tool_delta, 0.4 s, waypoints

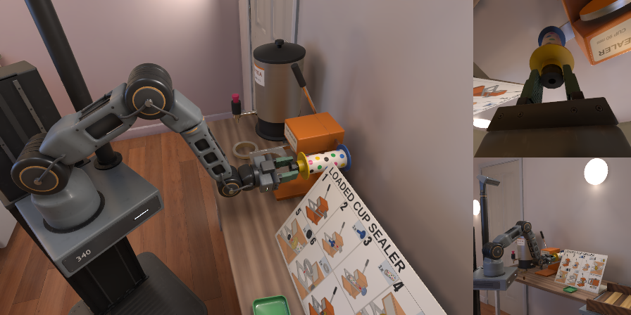R 121 595 664, 98 0 22, -21 -34 92, 37. Base. Camera 1585, -4 63 77, 100 6 0

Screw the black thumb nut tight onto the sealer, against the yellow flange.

R499501500500500601495 B500500500
